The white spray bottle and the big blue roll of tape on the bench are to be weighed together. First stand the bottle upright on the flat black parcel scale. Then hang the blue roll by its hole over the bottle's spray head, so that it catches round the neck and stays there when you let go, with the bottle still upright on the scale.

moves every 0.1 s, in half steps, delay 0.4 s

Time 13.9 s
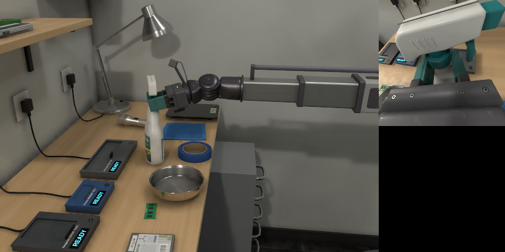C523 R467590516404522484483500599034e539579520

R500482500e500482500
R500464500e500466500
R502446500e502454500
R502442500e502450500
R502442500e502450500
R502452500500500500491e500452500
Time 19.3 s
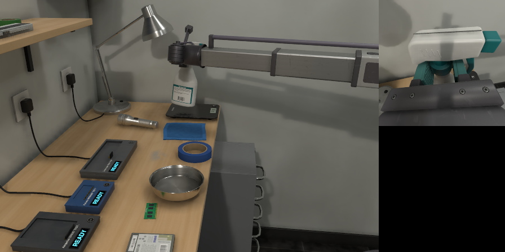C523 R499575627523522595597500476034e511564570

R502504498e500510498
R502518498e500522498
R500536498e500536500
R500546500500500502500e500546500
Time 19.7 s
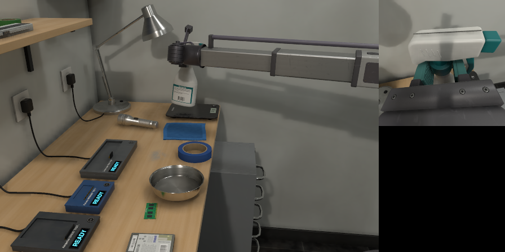C523 R499575627523522595597500476034e511564571

R500546500e500548500
R502538498e500540500
Re502522500
R500516502
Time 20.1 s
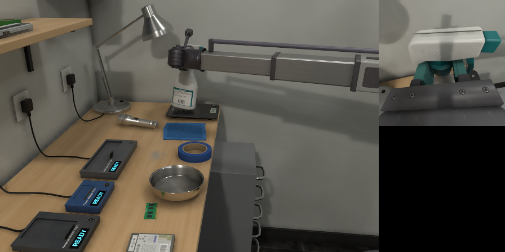C523 R499581627523521595597500476034e511570570

R502508504496500498491
R500506502
hold
hold
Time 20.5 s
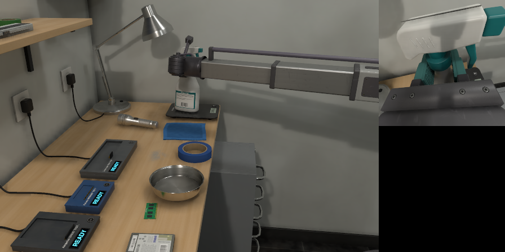C523 R499585626523521595597502477033e511575570

R502506502
hold
hold
hold
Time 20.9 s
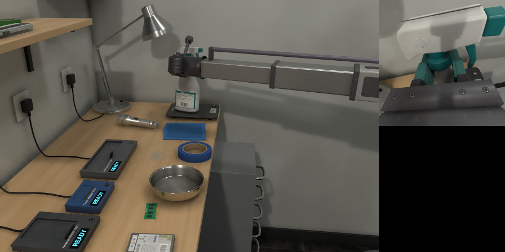C523 R499585626523521595597501477033e511575570

R502508502
R502510502e502508500
Re502508502
hold
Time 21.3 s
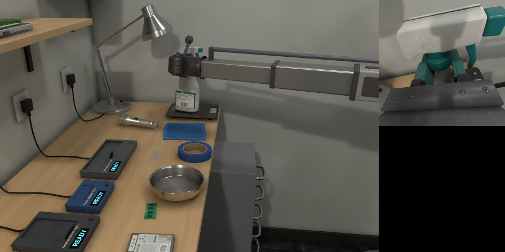C523 R499585626523521595597501477033e511575570

R500512504
hold
hold
R500510496
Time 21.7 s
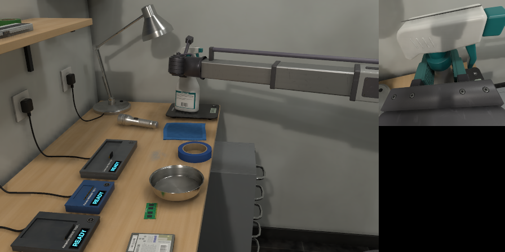C523 R499585626522521595597502477033e511575570

R499508490498502496500
R497506484
R497506484498500498500
R499504488
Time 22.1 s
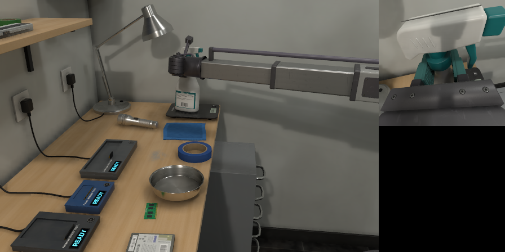C523 R499585626522520595597502477033e511575570

hold
hold
hold
R500506500498500500510
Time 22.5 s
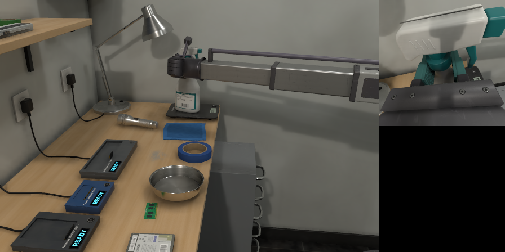C523 R499585623523520595597501477033e510576568

hold
hold
R502504502
hold
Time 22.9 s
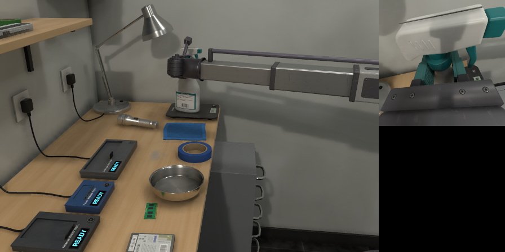C523 R498585623523520595597500477033e510575567

hold
R497500490
R492498473502500500500
R488498451
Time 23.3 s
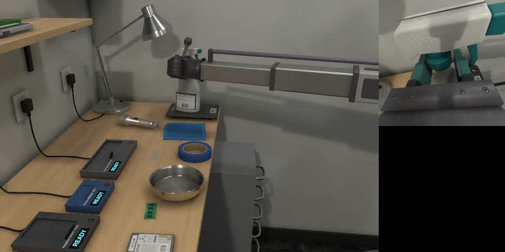C523 R499586623523520595597500477043e511576567

R483498432
R480500418
R479500412
R479506406496502502509
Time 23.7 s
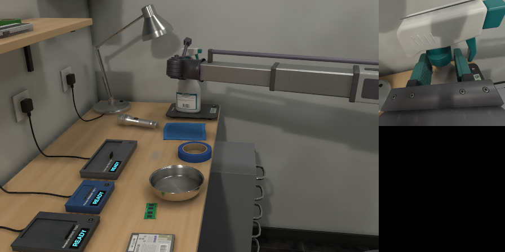C523 R497585618523520595597500477043e510576563

R484518400490502503500
R492534401480504504500
R501552410469506508500
R506562420463508509500
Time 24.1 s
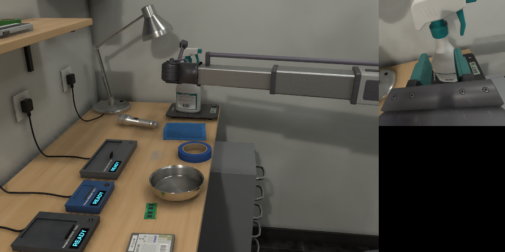C523 R494585604523520595597501477043e507576552

R512566431459508511500
R513566435459508511500
R515562441459510513500
R516560445459510513500
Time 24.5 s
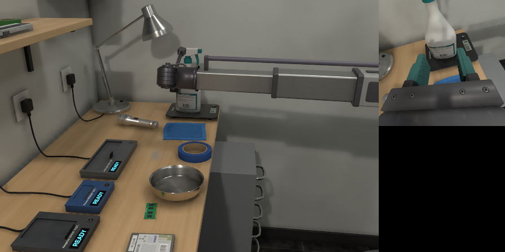C523 R493594584525537589596501473052e505576535

R516556449459508513500
R516554449459508515500
R516550449461508515500
R516546451461510515500
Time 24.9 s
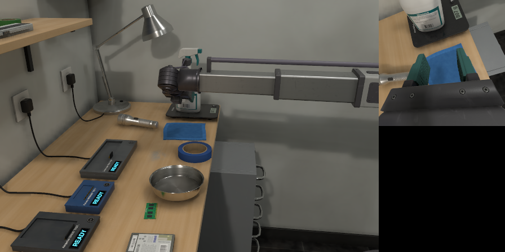C523 R496606571525562575595500468052e508576530

R516542451461508517500
R516536453461508517500
R516532451461508517500
R514526451461508517500
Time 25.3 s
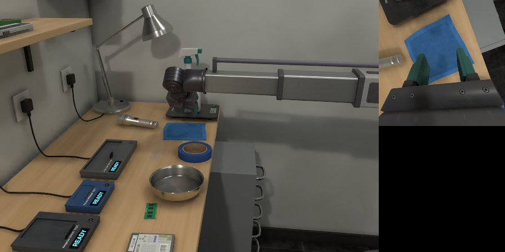C523 R498614562522579557593500463052e511576530

R514522451460508519500
R514516451462508519500
R514512451462508519500
R514508451462510519500
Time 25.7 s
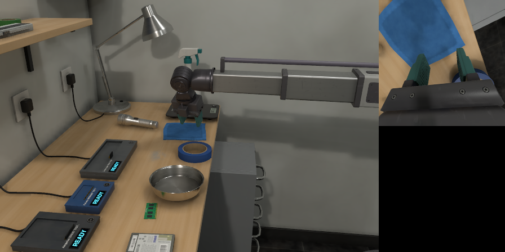C523 R501621553515593533591500458052e518576531

R514502453462510521500
R514498453462508521500
R514492451464508521500
R514488451464508521500
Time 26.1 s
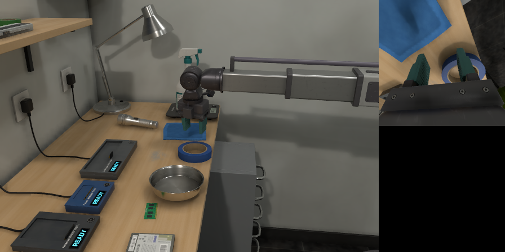C523 R504624543504600508588500453052e525576533

R514482451464508523500
R512478455464508523500
R512474453464508523500
R512468453466508523500
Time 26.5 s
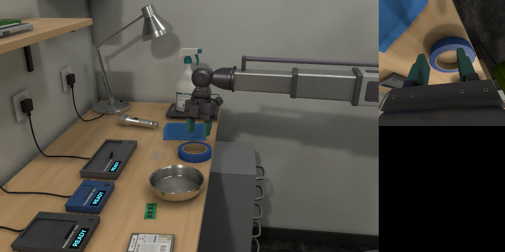C523 R507623532488597481585500447052e537576535

R514464453466508525500
R513464459470508522500
R511470467474506518500
R506478478483504513500
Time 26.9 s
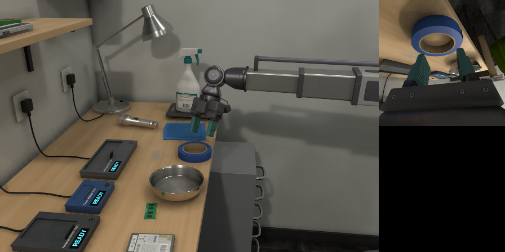C523 R509619524474589462582500443052e545576535

hold
R500496498
hold
hold
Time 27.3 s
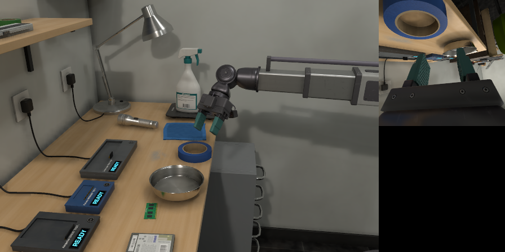C523 R511613516461576448579500439052e554576534

R500504500
R500518500e498516500
R500536500e498534500
R500552500e498546500
R500558500e496550498
R500554500e498550500
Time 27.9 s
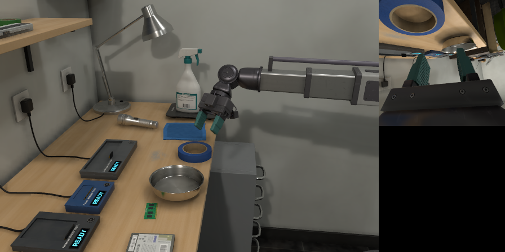C523 R512613515459574447579500439052e555577534

R500544500e500546502
R500528500e500528502
R500510500
hold
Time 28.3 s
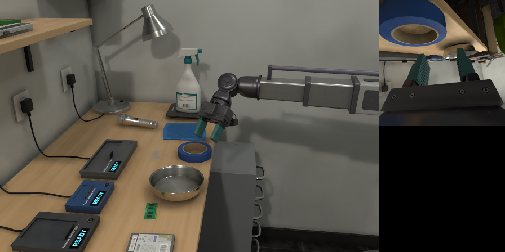C523 R512622515459575448579500439052e555587534

hold
hold
R498512498509500493500
R498524496517500485500
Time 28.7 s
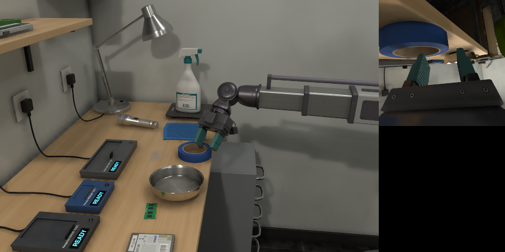C523 R511627515459574447579500439052e556590534

R498530494524500482500
R498528494524500482500
R498526496524500482500
R498522496523500484500
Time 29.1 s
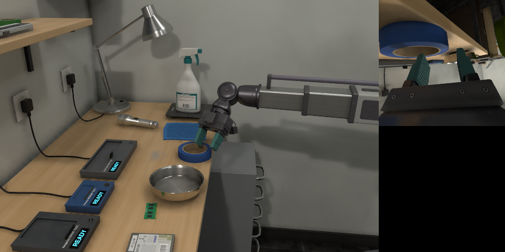C523 R511627515460575448579500439052e555590534

R500514496515500489500
hold
hold
R500500500500500500494
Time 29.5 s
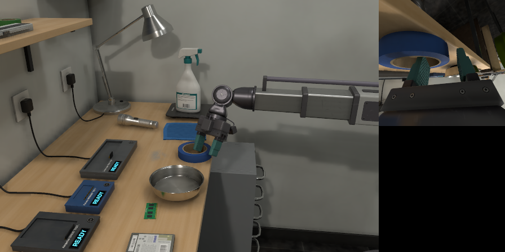C523 R511633514471588462579500439052e549590526

hold
hold
hold
R500500500500500500494
R500500500500500500494
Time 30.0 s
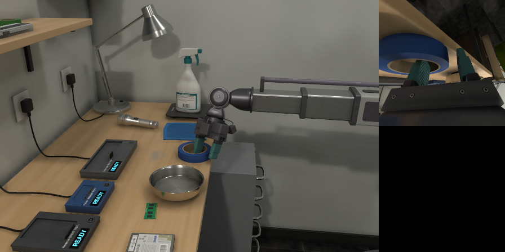C523 R511634514474591467579500439052e548590525

R500500500500500500494
R500500500500500500494
R500500500500500500494
R500500500500500500494
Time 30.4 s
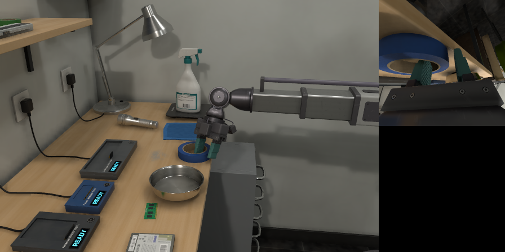C523 R511634514474591467579500439040e548590525

R500500500500500500494
R500500500500500500494
R500500500500500500494
hold
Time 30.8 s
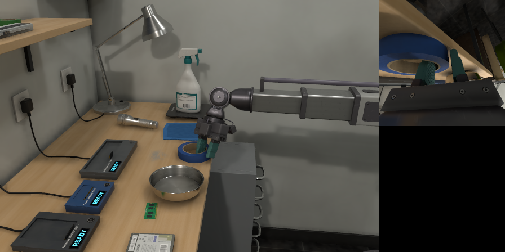C523 R511634514474591467579500439028e548590525

hold
R500500500500500500494
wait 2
R500498500
R500488500e500488500
R500476500e500476500
R500460500e500462500
R500448502e502454502
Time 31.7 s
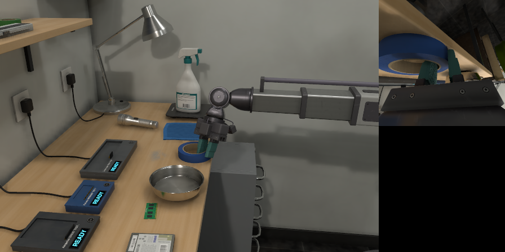C523 R511634514474591467579500439023e548590525

R500438502e504450504
R500436500e504450504
R500438498e502450500
R500438500e502452500
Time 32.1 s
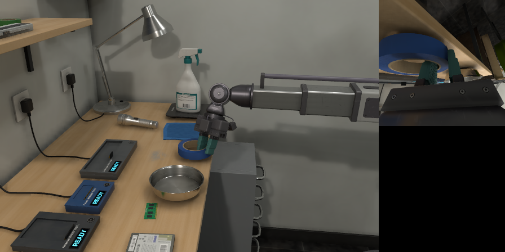C523 R511630514474591466579500439023e548586525

R500442500e500452500
R500440500e502452500
R500440500e502452500
R500440500e502452500
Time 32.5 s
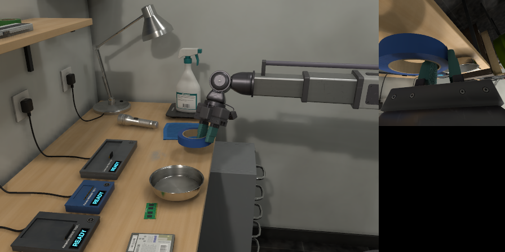C523 R511619514473590465579500439023e549574526

R500442500e502452500
R500440500e502452500
R500440500e502450500
R500446500e500452498
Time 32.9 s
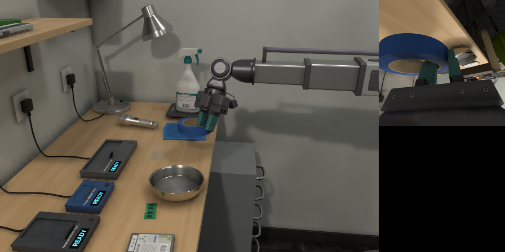C523 R511609514473590465579500439023e548564526

R500456500e498454496
R500472500e498470496
hold
hold
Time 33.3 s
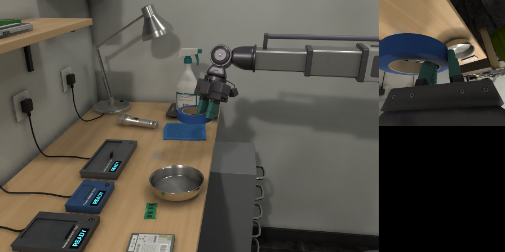C523 R511599514473590465579500439023e548554526

hold
hold
R505504514504492496500
R512508529511484493500
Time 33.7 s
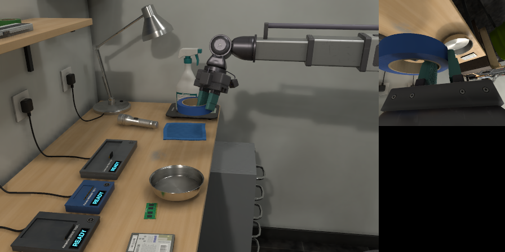C523 R511594514474591467579500439023e548550525

R518512548517476489500
R522514556519472489500
R523512562523468488500
R523512564523466488500
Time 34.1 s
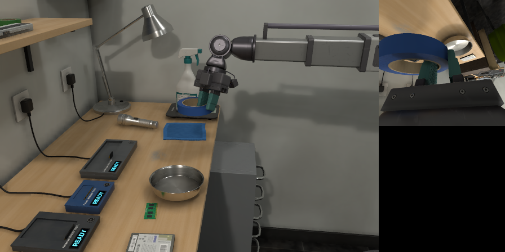C523 R512595516478592468582500443023e547550527

R523510564525466490500
R525508566525466492500
R523506566527468494500
R523504564527468494500
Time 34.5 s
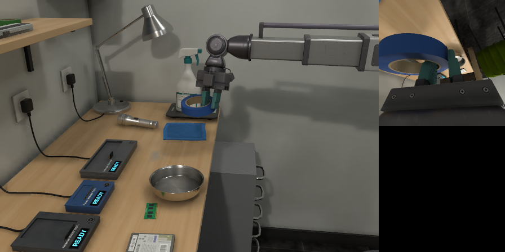C523 R516597526489597476591500458023e546550531

R521504562526468496500
R521502564526466496500
R519498566526466498500
R519496566526468500500
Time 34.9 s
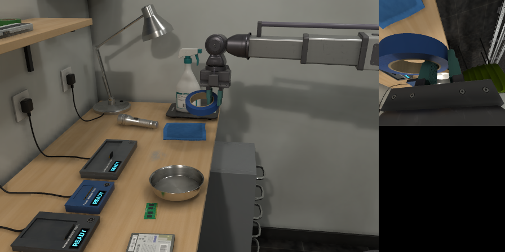C523 R521598540499600493598500482023e546550537

R519494564526468502500
R519492564528466504500
R519492564528466506500
R517490564525468508500
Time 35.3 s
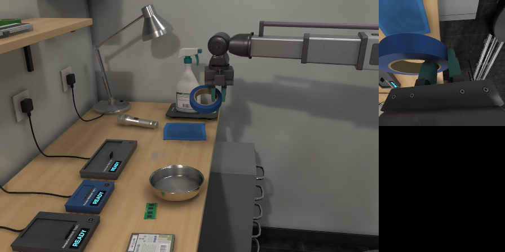C523 R524598552500600508600500502023e548550540

R517486564525468508500
R517484564525468508500
R515482561523466510500
R515482561523466512500
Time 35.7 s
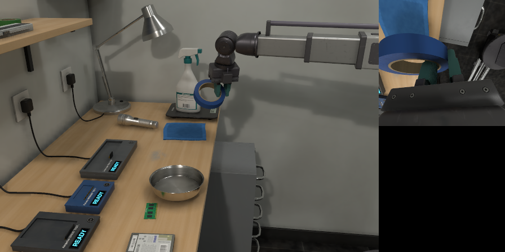C523 R528597564494597525597500524023e554550543

R513480561523468514500
R513478563523468516500
R511476563521468518500
R511476561521468518500
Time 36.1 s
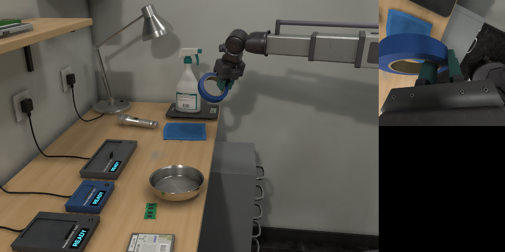C523 R532594578479590538588500548023e564550549

R509474561521468518500
R509472561519468520500
R507470563517468519500
R505468563516468521500
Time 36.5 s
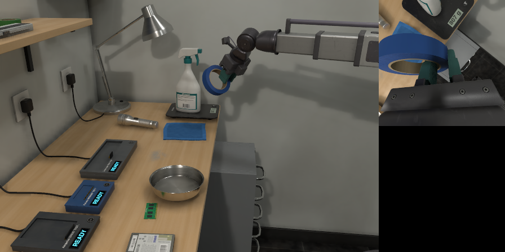C523 R534589590461581544575500566023e575550557

R501466562514468521500
R499466564514466523500
R487466565512468523500
R473468566510472521500
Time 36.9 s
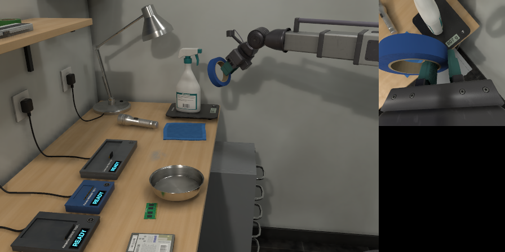C523 R535584602442570542559500581023e584550567

R450478554507482513500
R437488539504490506500
R440498523
R459500515
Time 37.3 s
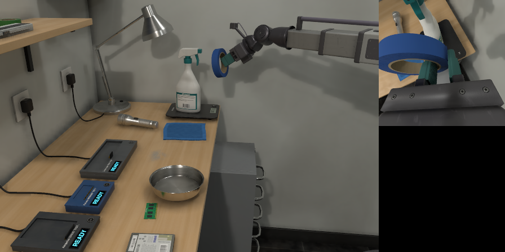C523 R533578615424557533540500592023e588550582

R479500508
hold
hold
hold
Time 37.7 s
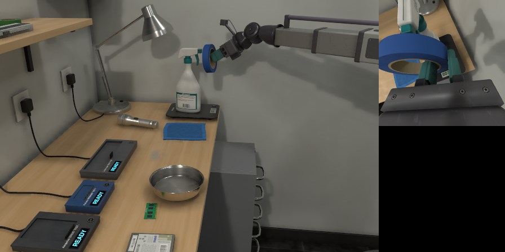C523 R523576621422554530536500593023e581550589

R490496503500498504500
R479492508502494506500
R471492512
R467494513502496504500
R467498511
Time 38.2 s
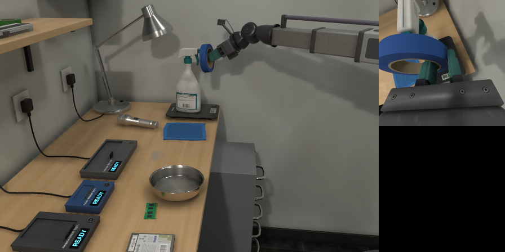C523 R521576622422554530536500593023e578550590

R471500510500500500500
R475502508
R477502506
R479502506
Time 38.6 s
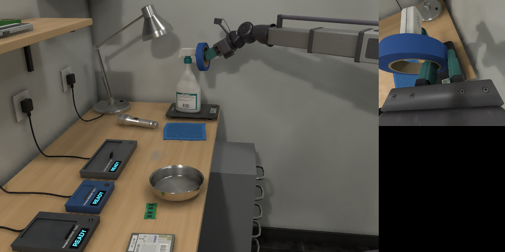C523 R516575624419552528533500594023e574550593

R482502505498500498500
R486502505
R490502503
R494506502490502501500
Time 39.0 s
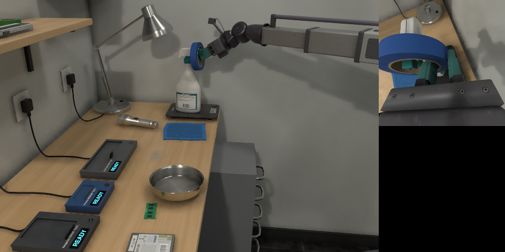C523 R510575626419552528533500594023e568550596

R494508502478502502500
R494510500468504501500
R496512500466504499500
R498508498476504500500
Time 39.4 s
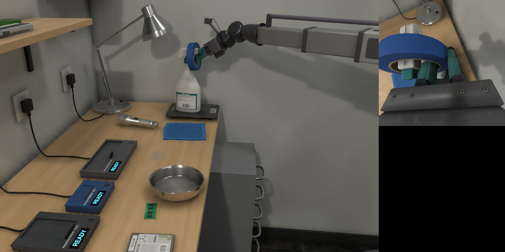C523 R508576627420553528533500594023e566550597

hold
hold
hold
R500502500500500498511
